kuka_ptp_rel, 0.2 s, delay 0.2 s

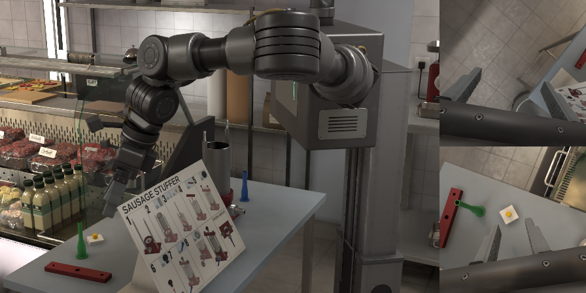R joints 73 42 -104 95 -43 -38 -48, 602 -304 153, 51 -3 -86, -3 -100 1, 40. L joints 122 55 -123 110 -62 0 -46, 563 386 408, 37 -6 -93, -16 -99 0, 98. Torso joints 933. Base. Camera 530 1481 842, -14 -95 -29, -99 15 0

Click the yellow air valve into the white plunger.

R: PTP_REL {A1 -2.02, A2 -3.09, A3 0.52, A4 -4.77, A5 0.89, A6 -0.92, A7 1.78}
L: PTP_REL {A1 0.18, A2 0.78, A3 0.00, A4 -0.58, A5 -0.17, A6 0.75, A7 -1.59}
